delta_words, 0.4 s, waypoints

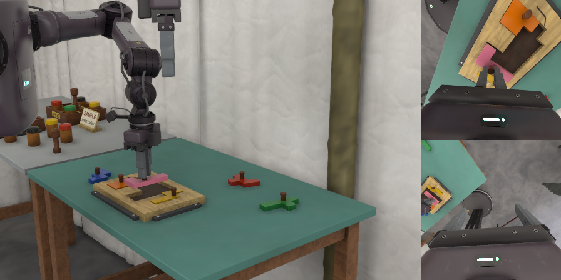R -76 142 976, 0 100 0, 9 0 -100, 110. L -180 484 1408, 0 100 -1, 40 1 92, 14. Base. Camera 573, -1 27 96, 100 2 0

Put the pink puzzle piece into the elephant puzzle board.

R right 1 near 1 tipaway 0 L down 23 away 1 ccw 1 close 14 B500500500
